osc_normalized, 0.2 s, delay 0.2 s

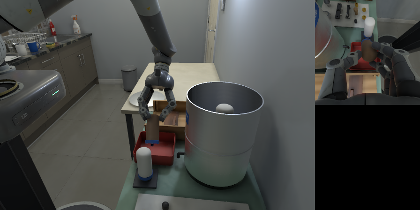R 431 237 159, -7 -69 -72, -100 5 5, 40, tips 0 -27 175, 30 19 176, 0 37 180, -30 17 175. Base. Camera 537 -372 547, -14 86 -49, 99 13 -4

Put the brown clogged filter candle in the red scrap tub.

[-0.001, 0.009, -0.049, 0.000, 0.000, 0.000, 0.66, 0.000, 0.000, 0.000, 0.000, 0.000, 0.000, 0.000, 0.000, 0.000, 0.000, 0.000, 0.000, 0.000, 0.000, 0.000]
